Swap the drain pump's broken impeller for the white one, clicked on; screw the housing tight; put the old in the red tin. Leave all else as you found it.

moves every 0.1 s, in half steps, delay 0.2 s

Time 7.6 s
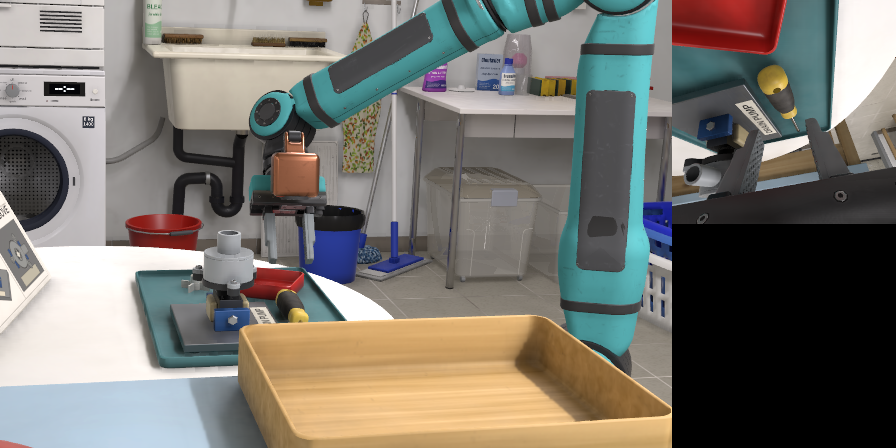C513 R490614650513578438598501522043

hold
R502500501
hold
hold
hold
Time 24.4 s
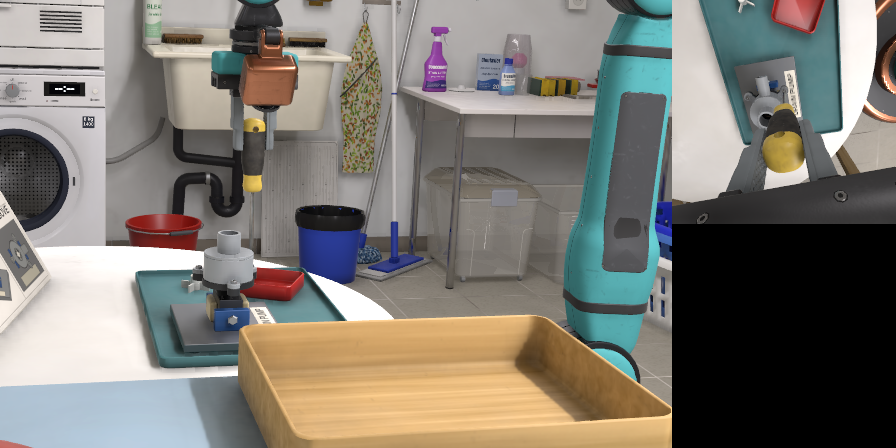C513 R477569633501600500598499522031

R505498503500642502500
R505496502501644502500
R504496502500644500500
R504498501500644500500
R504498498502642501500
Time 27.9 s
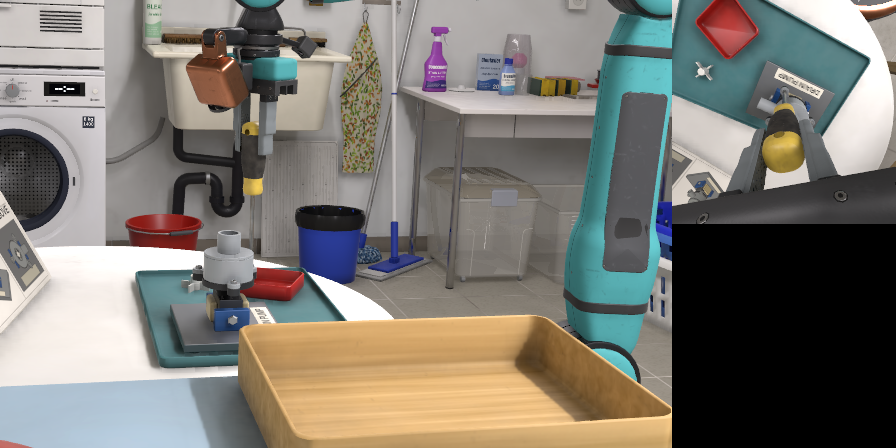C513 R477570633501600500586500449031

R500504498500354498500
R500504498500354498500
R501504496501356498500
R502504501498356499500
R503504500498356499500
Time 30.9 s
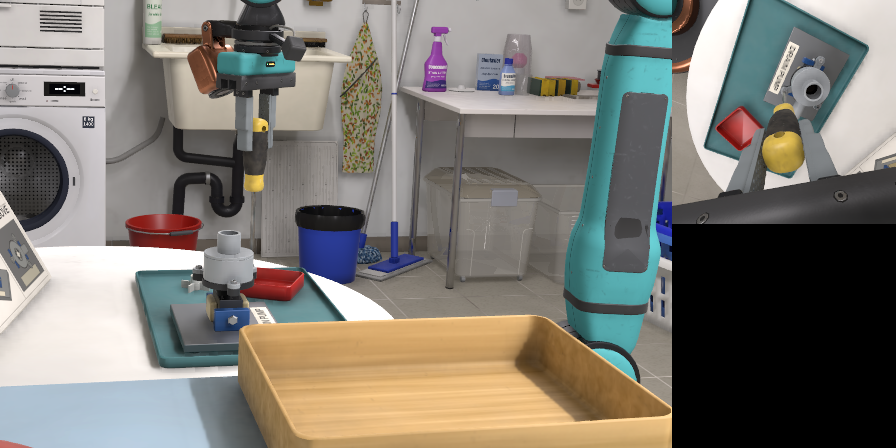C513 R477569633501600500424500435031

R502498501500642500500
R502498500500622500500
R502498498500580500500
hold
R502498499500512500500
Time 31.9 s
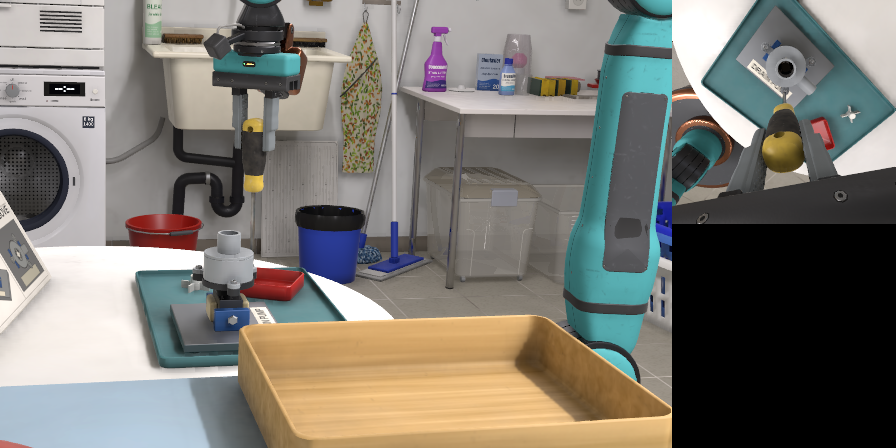C513 R477569633501600500406500535031

R503506501500412500500
R503502501499378498500
R502502502500362498500
R502504504498358498500
R503504505498356500500
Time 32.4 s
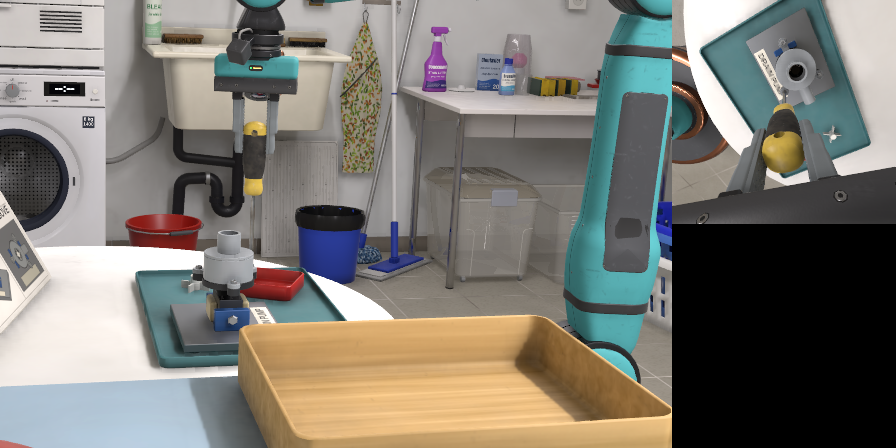C513 R477570633500600500402500479031

R503504503498356499500
R503504502500356500500
R501504501500356500500
R503504501500356500500
R503504501500356500500
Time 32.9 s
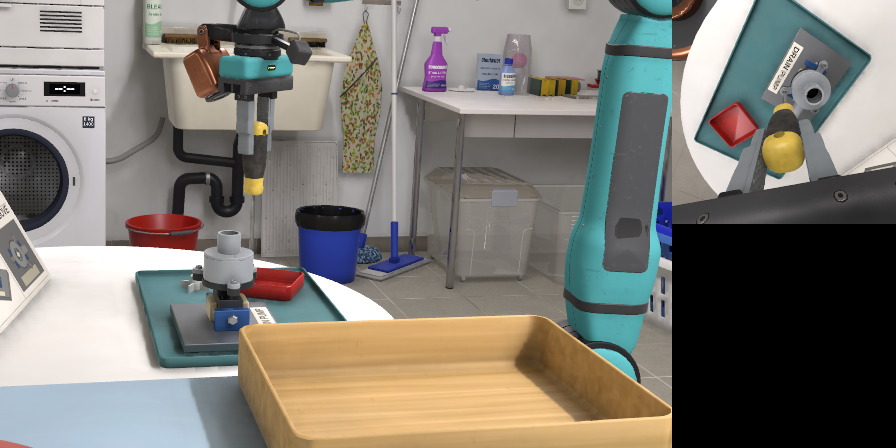C513 R477570633500600500457500410031

R502504502500356500500
R500504500500356498500
R500504500501356498500
R497504501499356497500
R499504502498356499500
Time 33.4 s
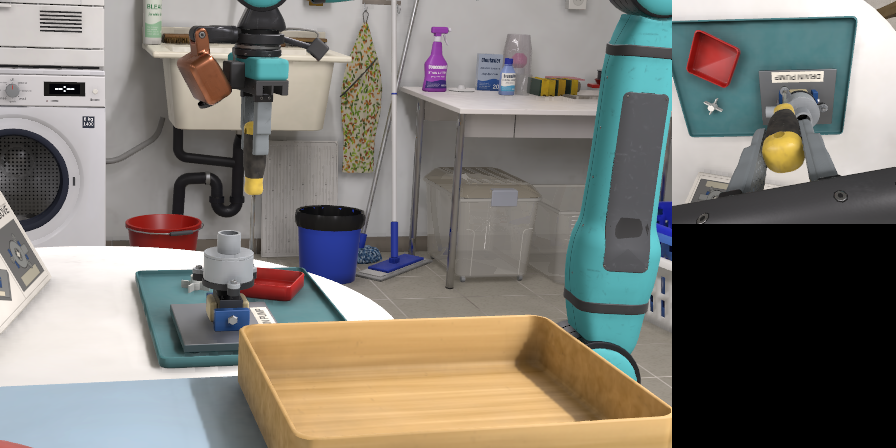C513 R477570633500600500553500416031

R500504500499356498500
R502504499500356500500
R501504498500356500500
R504504498500356500500
R500504500498356498500
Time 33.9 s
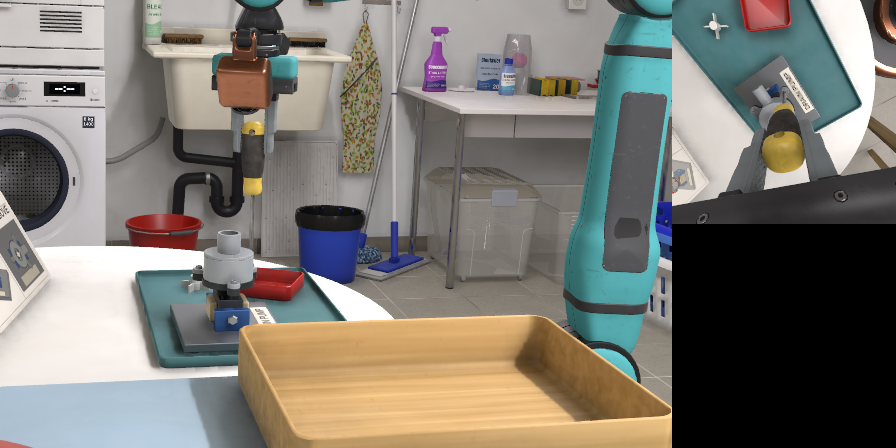C513 R477570633500600500599500511031

R502504501498356499500
R502504501498356499500
R504504498500358500500
R503498498500392500500
R502490499
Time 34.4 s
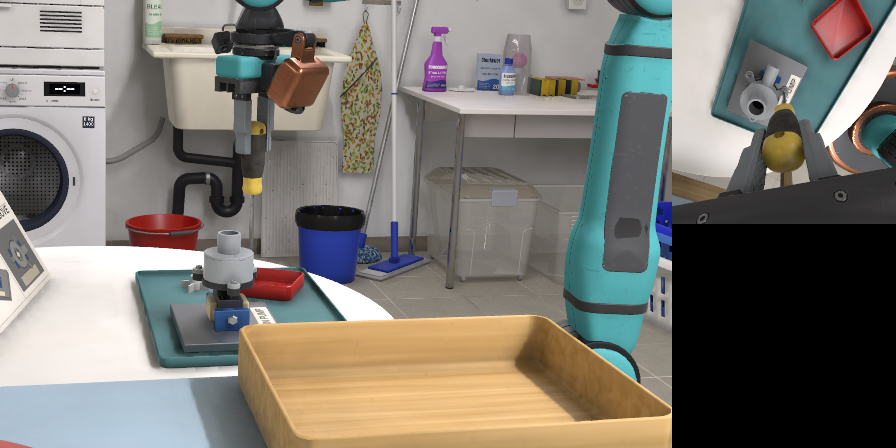C513 R477570633500600500544500590031

R500488500499510498500
R502488500500572500500
R502492502500616500500
R501496504500634500500
R499496503500640500500
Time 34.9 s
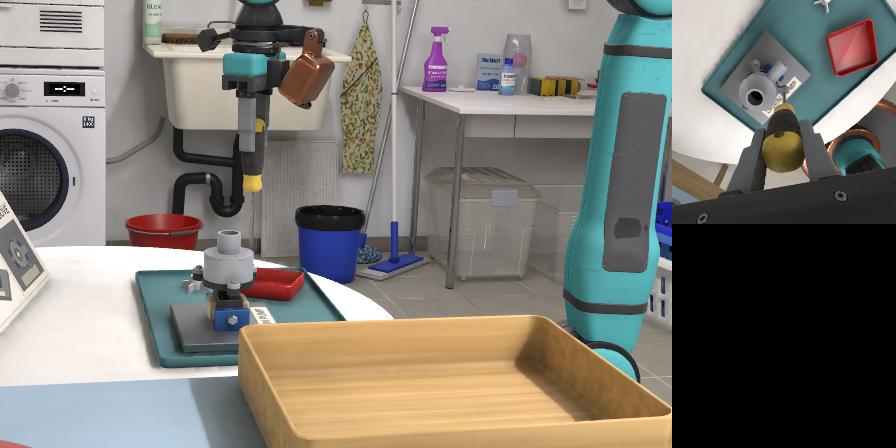C513 R477569633501600500541500591031

R500496503500642500500
R503496500502642501500
R503498499502642501500
R502498501502642501500
R504498502500642502500
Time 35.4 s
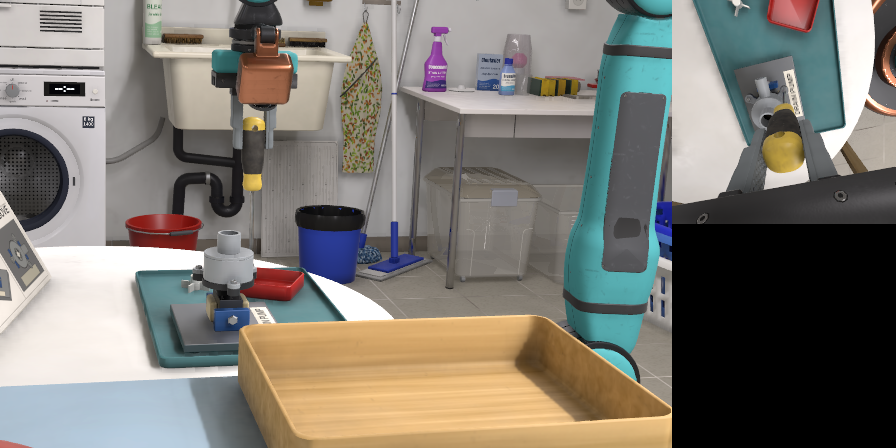C513 R477569633501600500600499506031

R504498501500644502500
R504496501501644502500
R504496502500644500500
R503496503500642500500
R506498499502642501500
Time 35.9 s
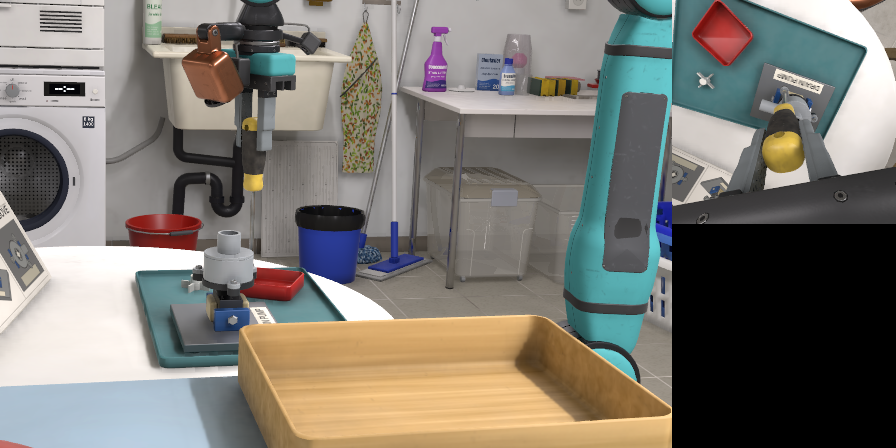C513 R477569633501600500557500418031

R505498498502642501500
R505498497502642500500
R502498500500642500500
R502498502500642500500
R500498500502644499500
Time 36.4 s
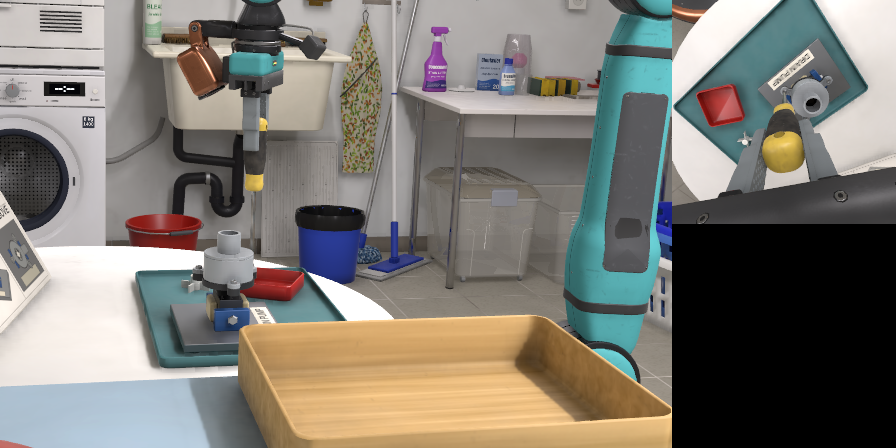C513 R477569633500600500471500404031

R502496499502644499500
R501496496503644500500
R502496497502642501500
R501498496502642501500
R502502500500614500500
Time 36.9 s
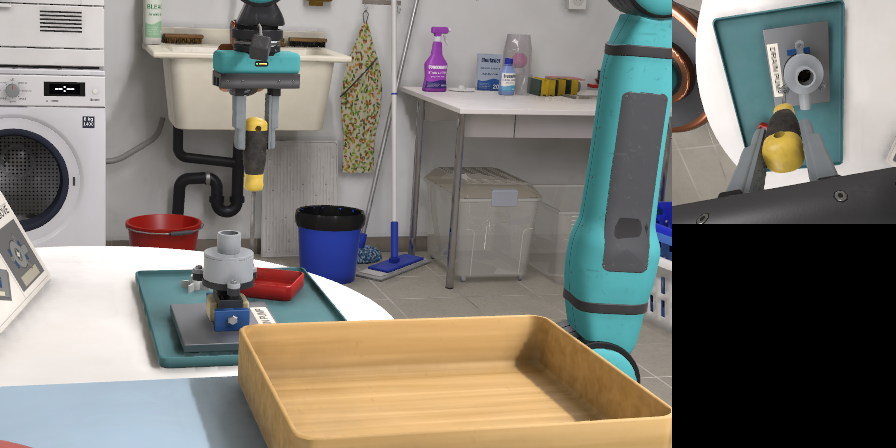C513 R477569633501600500403501475031

R502510500500572500500
R504512499500504500500
R504508499500438500500
R503504501499390498500
R503502503498366499500
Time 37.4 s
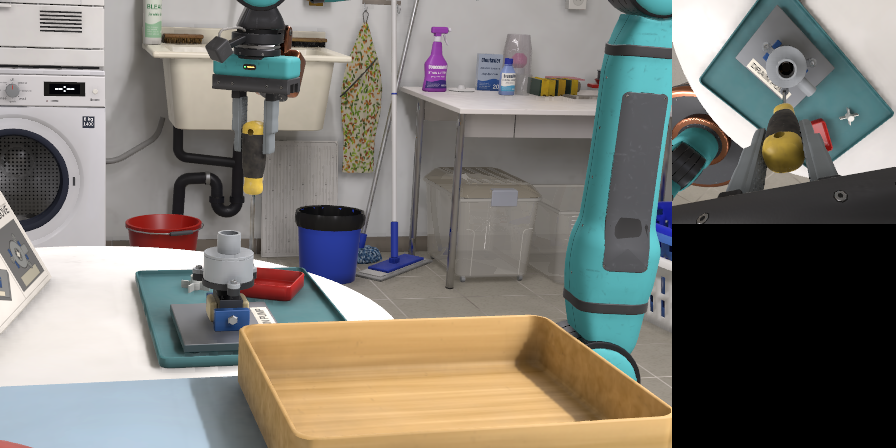C513 R477570633500600501404500528031

R502502504498358498500
R502502502498356498500
R504504501500354500500
R504504500500354500500
R501504501499354499500
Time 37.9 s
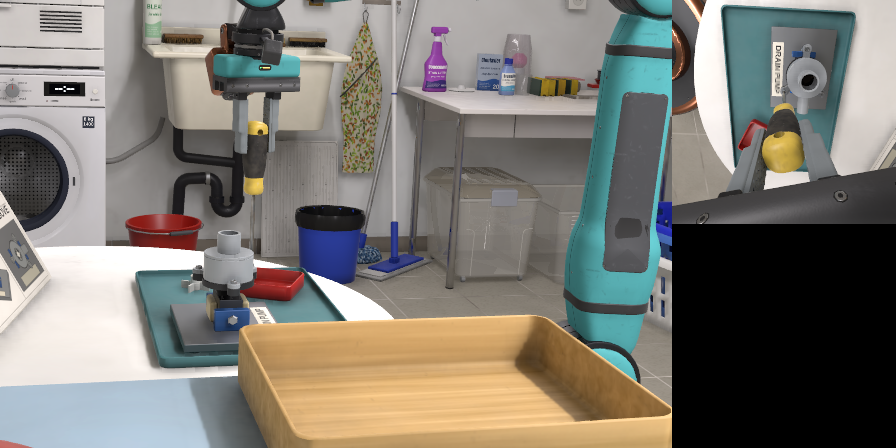C513 R477570633500600500426500433031

R501504502499356498500
R501504502499356498500
R500504500500356498500
R500504500500354498500
R500504500500354498500
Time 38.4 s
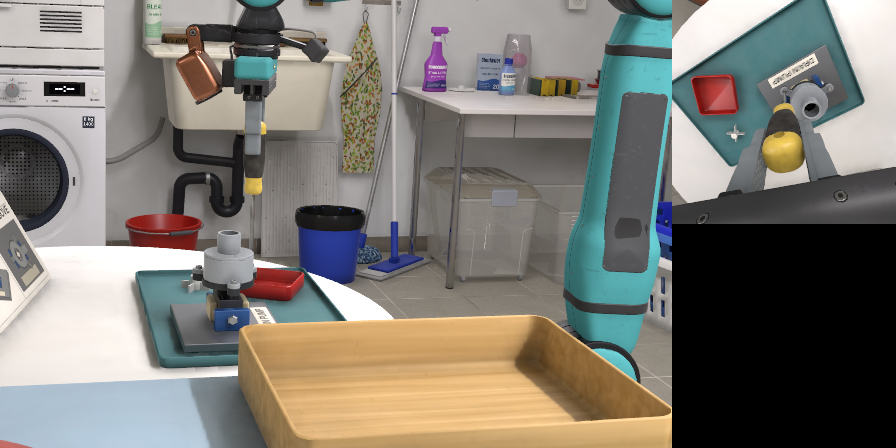C513 R477570633500600500518500402031

R501504503498354499500
R502504501498356499500
R501504501499356499500
R500504500499356498500
R500504500499354498500
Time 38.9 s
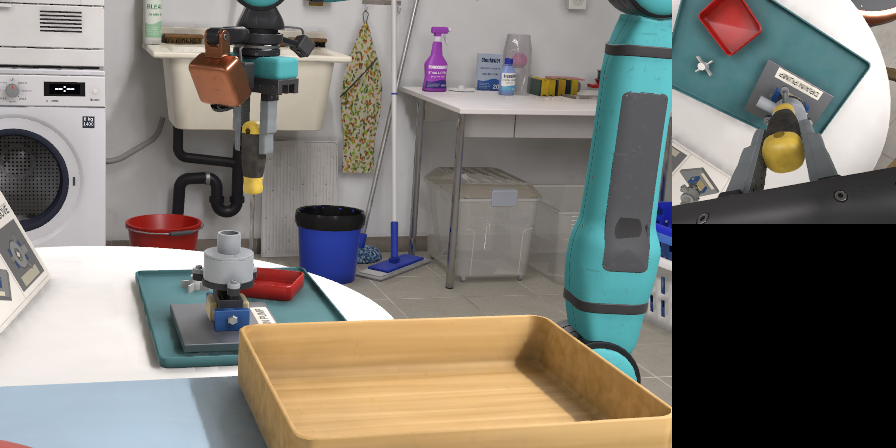C513 R477570633500600500593500463031

R500504498500354498500
R504504498500354500500
R504504499500356500500
R502504501498356499500
R502504501498354499500
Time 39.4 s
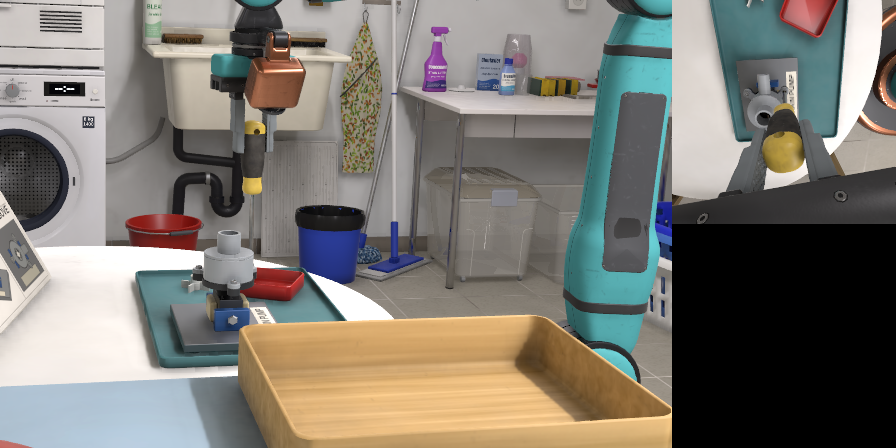C513 R477570633500600500586500551031

R500504497500374497500
R504504500500418500500
R502504499500460500500
R504504499500486500500
R502504500
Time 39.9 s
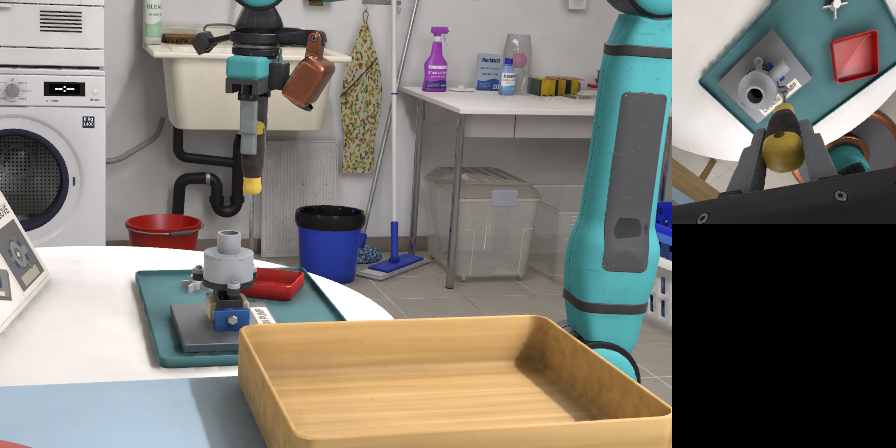C513 R477570633500600500520500598031

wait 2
R502496500
R502490500500504500500
R502488500500540500500
R502488502500584500500
R500492502500620500500
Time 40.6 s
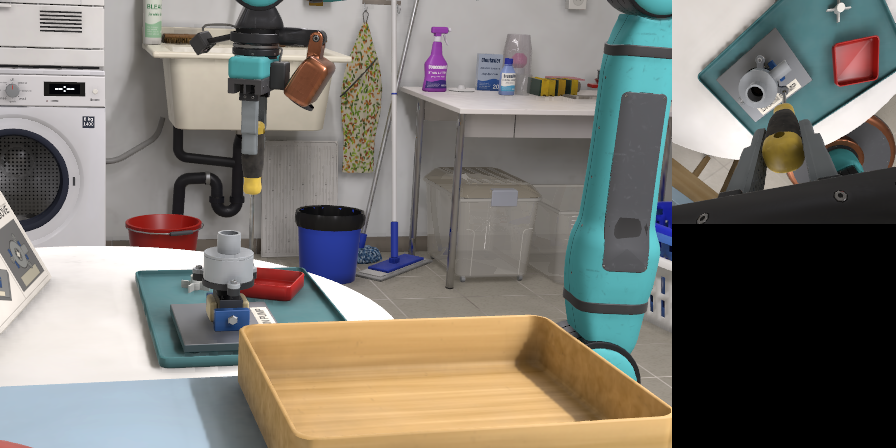C513 R477570633500600500518500598031

R501496502500636500500
R499498503500640500500
R500498503500642500500
R502498501502642501500
R504496500501642503500
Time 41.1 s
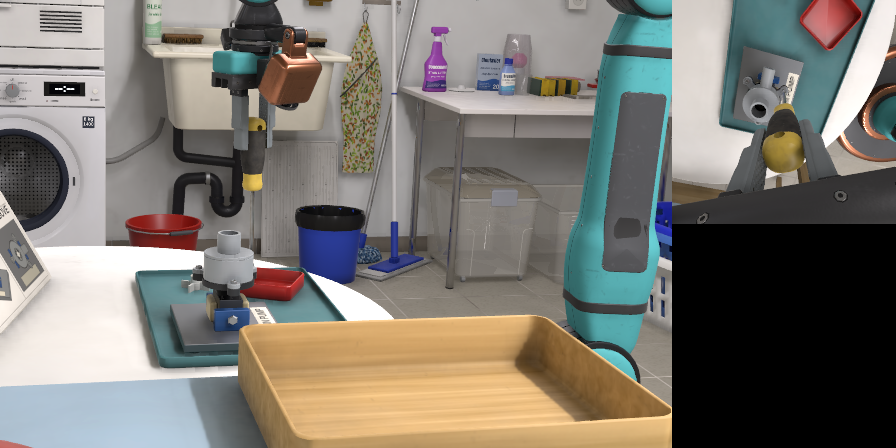C513 R476569633501600500586499552031

R506496499501642502500
R506496502500644502500
R502498502500644500500
R501498502500644500500
R502498503500642500500
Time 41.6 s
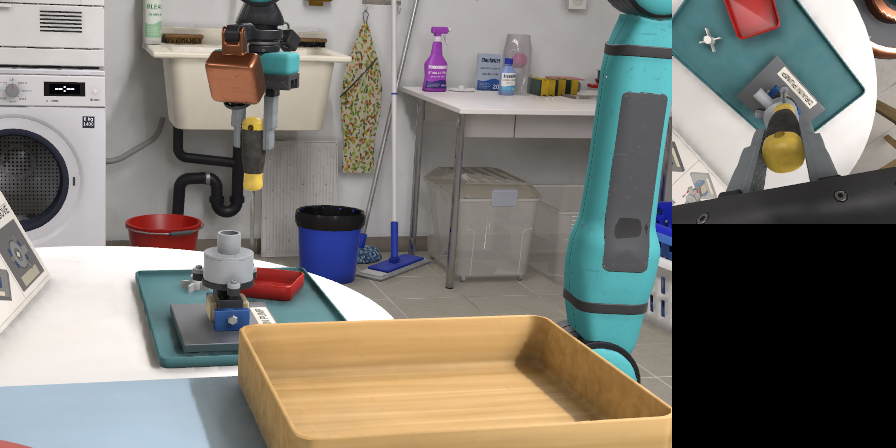C513 R477569633500600500593500464031

R506496500501642501500
R504496501502642501500
R505498498502642501500
R502498498502644500500
R502498498502644500500
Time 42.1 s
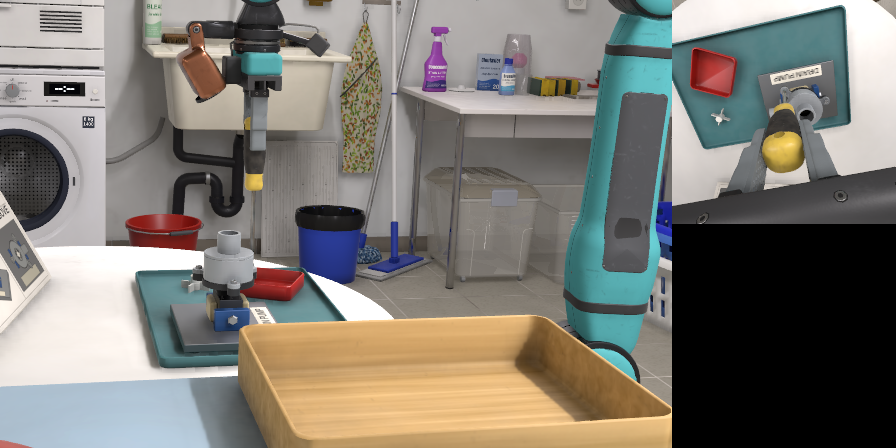C513 R477569633500600500509500400031

R502496502500644500500
R503498501500642500500
R503498500500642500500
R503498494503642500500
R500498496503642499500
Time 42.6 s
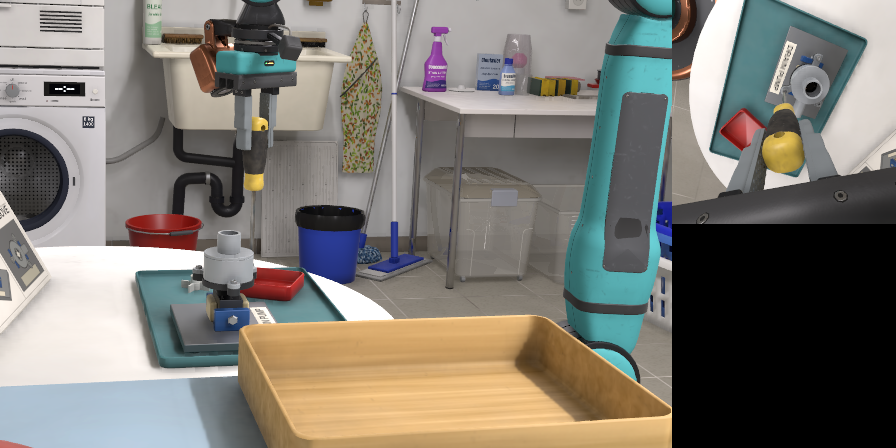C513 R477569633500600500426500432031

R501498496502642501500
R500502500500612500500
R502510500
R504512499500496500500
R504508501500432500500
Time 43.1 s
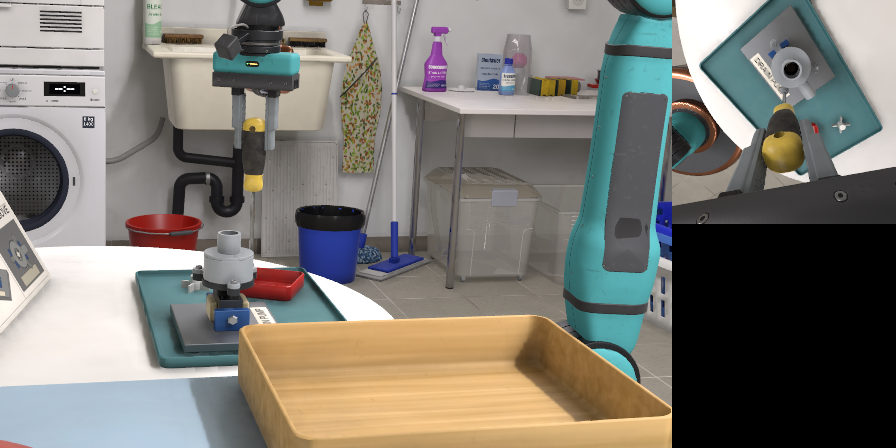C513 R477569633500600501403500523031

R503504501499386498500
R502504502500364498500
R502504502500358498500
R503504505498356500500
R503504503498356499500
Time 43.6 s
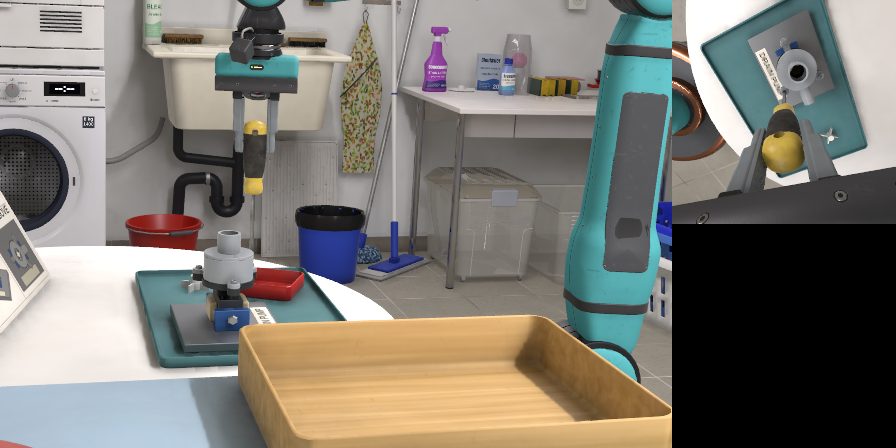C513 R477570633500600500401500485031

R502504504498356499500
R503504503500354500500
R504504502500354500500
R503504501500354500500
R498504502500356498500
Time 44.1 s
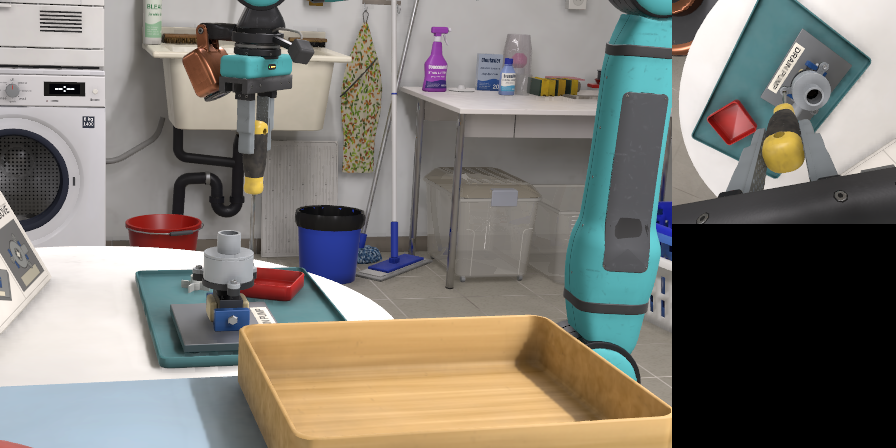C513 R477570633500600500460500408031

R498504502500356498500
R500504500500356498500
R502504501500354500500
R501504498500354500500
R499504501499354499500
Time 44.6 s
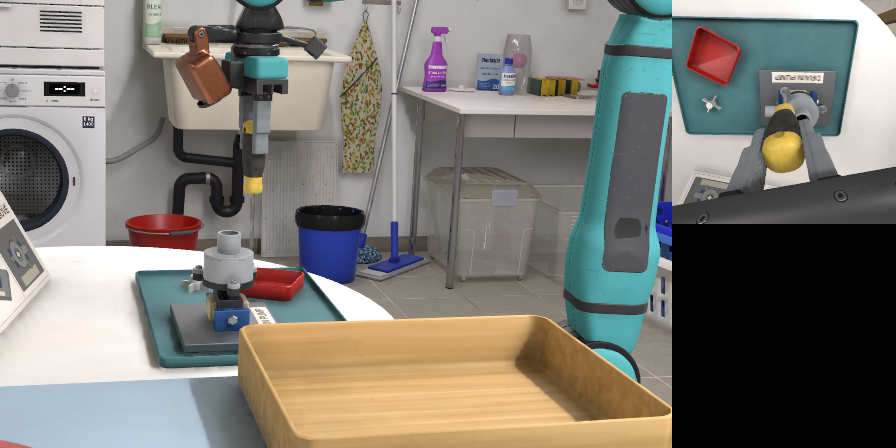C513 R477570633501600500557500418031

R500504500499356498500
R499504498499356498500
R502504498500356500500
R502504498500354500500
R502504500498354500500
